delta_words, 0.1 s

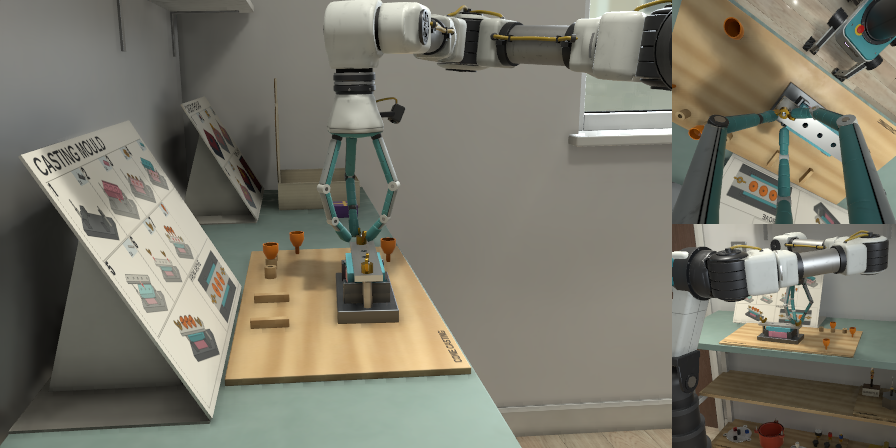R 25 239 1010, 0 100 0, 13 1 -99, 22, tips 0 -16 200, 18 8 200, -15 9 200. Base. Camera 334, 0 22 98, 100 2 0

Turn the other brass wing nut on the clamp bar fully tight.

R left 1 away 4 cw 27 close 3t500498500i489502497m499500500 B500500500
